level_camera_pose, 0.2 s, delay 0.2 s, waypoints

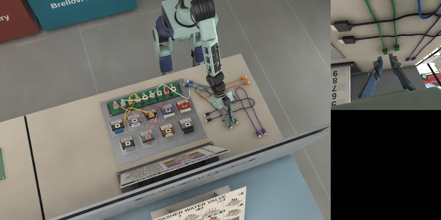R 393 1498 536, 38 77 -51, 81 -1 59, 25. Base. Camera 1550, 3 93 37, 100 -3 0
R598874384538577449581499559025 B500500500

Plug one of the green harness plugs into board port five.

R599876383537577448582499557025
